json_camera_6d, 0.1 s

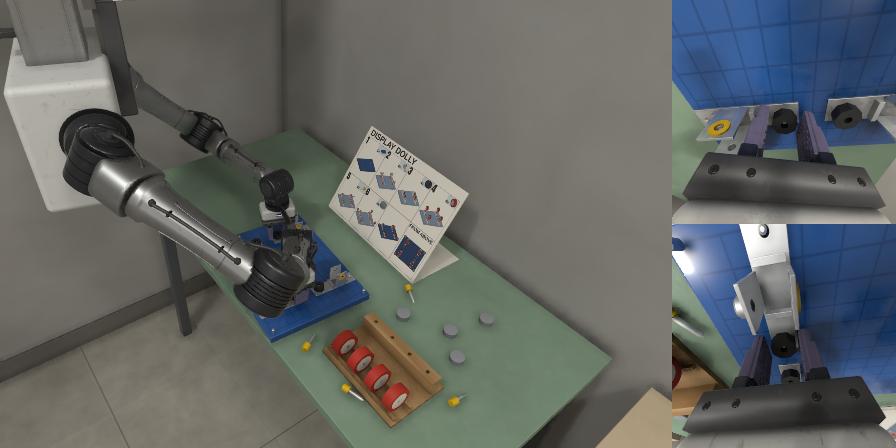R -104 181 1352, -6 77 64, -57 -55 61, 36. L -173 25 1535, -5 77 64, -96 14 -25, 36. Base. Camera 1052, 6 -77 -63
{"right": {"position": [-0.104, 0.181, 1.352], "rotation": [-0.822, 0.324, -0.468, -0.566, -0.552, 0.612], "gripper": 0.036}, "left": {"position": [-0.173, 0.025, 1.535], "rotation": [0.285, 0.622, -0.729, -0.957, 0.142, -0.253], "gripper": 0.036}, "base": [0.000, 0.000, 0.000]}

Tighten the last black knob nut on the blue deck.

{"right": {"position": [-0.104, 0.181, 1.352], "rotation": [-0.826, 0.321, -0.464, -0.561, -0.553, 0.616], "gripper": 0.000}, "left": {"position": [-0.173, 0.025, 1.535], "rotation": [0.286, 0.623, -0.728, -0.957, 0.141, -0.255], "gripper": 0.000}, "base": [0.000, 0.000, 0.000]}
